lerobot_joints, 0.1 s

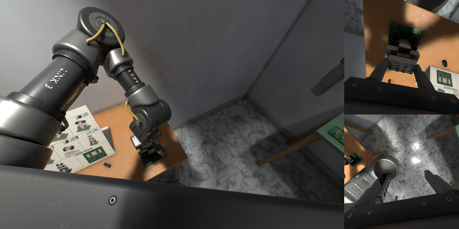R joints 159 47 -128 126 -81 44 147, 371 -350 521, 0 0 -100, 18 -98 0, 110. L joints 96 -2 -129 134 -70 -24 -99, 347 145 152, 19 15 -97, -62 78 0, 62. Torso joints 834. Camera 120 7 737, 55 6 -83, 10 -99 0
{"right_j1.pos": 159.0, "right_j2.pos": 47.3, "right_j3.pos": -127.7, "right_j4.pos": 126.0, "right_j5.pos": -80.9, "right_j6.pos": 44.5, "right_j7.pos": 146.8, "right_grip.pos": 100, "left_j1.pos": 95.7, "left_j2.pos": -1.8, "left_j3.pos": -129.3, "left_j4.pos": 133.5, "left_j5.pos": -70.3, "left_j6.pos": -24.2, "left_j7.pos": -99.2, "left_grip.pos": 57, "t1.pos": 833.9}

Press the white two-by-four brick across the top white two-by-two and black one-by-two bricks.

{"right_j1.pos": 159.0, "right_j2.pos": 47.2, "right_j3.pos": -127.7, "right_j4.pos": 126.0, "right_j5.pos": -80.9, "right_j6.pos": 44.5, "right_j7.pos": 146.9, "right_grip.pos": 100, "left_j1.pos": 95.7, "left_j2.pos": -1.5, "left_j3.pos": -129.3, "left_j4.pos": 133.4, "left_j5.pos": -70.2, "left_j6.pos": -24.3, "left_j7.pos": -99.7, "left_grip.pos": 48, "t1.pos": 833.9}
